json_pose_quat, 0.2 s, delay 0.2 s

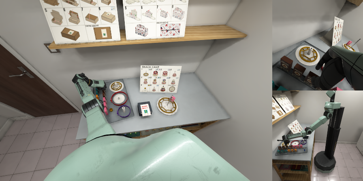R 767 -203 911, 16 -7 -99, -41 -91 0, 13, tips 19 34 148, 20 79 150, 8 52 90, -14 48 79. Base. Head -43 52. Camera 85 -51 1641, 45 -42 -79, -68 -73 0
{"arm": {"position": [0.767, -0.203, 0.911], "rotation": [0.019, 0.974, -0.209, 0.084], "gripper": 0.013, "thumb": [0.019, 0.034, 0.148], "index": [0.020, 0.079, 0.150], "middle": [0.008, 0.052, 0.090], "ring": [-0.014, 0.048, 0.079]}, "base": [0.000, 0.000, 0.000], "head": [-0.749, 0.906]}

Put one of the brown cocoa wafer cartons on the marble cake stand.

{"arm": {"position": [0.765, -0.201, 0.876], "rotation": [0.016, 0.973, -0.214, 0.085], "index": [0.020, 0.078, 0.150], "ring": [-0.014, 0.049, 0.079]}}
